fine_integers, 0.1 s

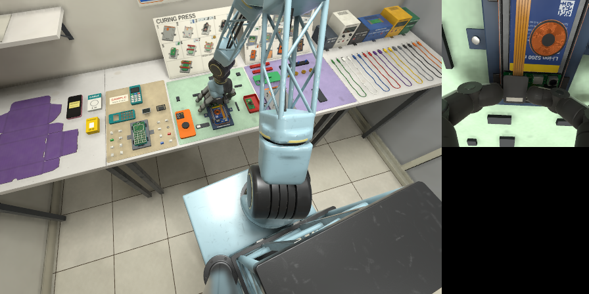R 639 -87 27, 17 -2 -99, 13 99 0, 27, tips 0 -27 158, 30 111 167, 0 24 159, -30 110 168. Base. Camera -1 178 831, 42 -18 -89, -39 -92 0
63911,-8659,2684,1872,29685,-193,2702,0,-2650,15785,3034,11139,16710,0,2382,15948,-3034,11031,16822,0,0,0

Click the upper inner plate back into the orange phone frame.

63919,-8650,2667,1871,29685,-200,3448,0,-2903,15786,3034,11089,16745,0,2882,16048,-3034,11024,16828,-15,-2,2
